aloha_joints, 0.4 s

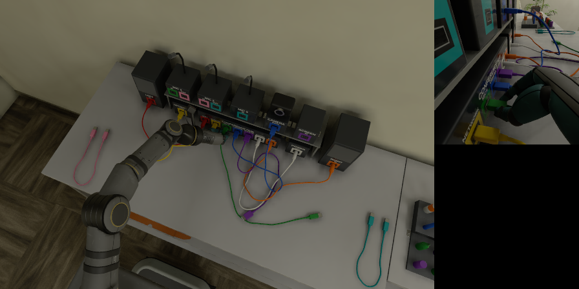R joints -23 60 -28 63 141 -45 -26, 699 -57 36, 70 -11 -70, -18 -98 -2, 1, tips 11 30 104, 13 50 105, 6 38 52. Torso joints 494. Base. Camera 233 -233 1000, 39 17 -91, 37 -93 -1
[-0.398, 1.039, -0.482, 1.096, 2.456, -0.782, -0.448, 0.02, 0.011, 0.030, 0.104, 0.013, 0.050, 0.105, 0.006, 0.038, 0.052, 0.494, 0.000, 0.000, 0.000]

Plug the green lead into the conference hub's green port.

[-0.374, 1.076, -0.465, 1.023, 2.467, -0.805, -0.469, 0.00, 0.018, 0.054, 0.092, 0.019, 0.024, 0.092, 0.006, 0.038, 0.052, 0.494, 0.000, 0.000, 0.000]
